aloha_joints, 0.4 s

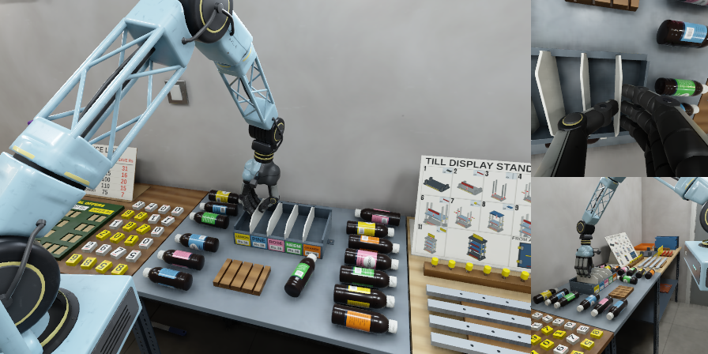R joints 33 50 12 94 0 40 -101, 719 -256 105, 3 16 -99, 23 96 16, 0, tips 0 -12 175, 30 9 178, 0 9 177, -30 9 178. Torso joints 606. Base. Camera -228 -406 717, 88 11 -47, 9 -99 -6
[0.582, 0.870, 0.213, 1.637, -0.005, 0.692, -1.769, 0.00, 0.000, -0.012, 0.175, 0.030, 0.009, 0.178, 0.000, 0.009, 0.177, -0.030, 0.009, 0.178, 0.606, 0.000, 0.000, 0.000]

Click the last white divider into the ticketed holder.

[0.580, 0.898, 0.211, 1.629, -0.009, 0.672, -1.769, 0.00, 0.000, 0.013, 0.161, 0.030, -0.006, 0.172, 0.000, -0.004, 0.171, -0.030, -0.005, 0.171, 0.606, 0.000, 0.000, 0.000]
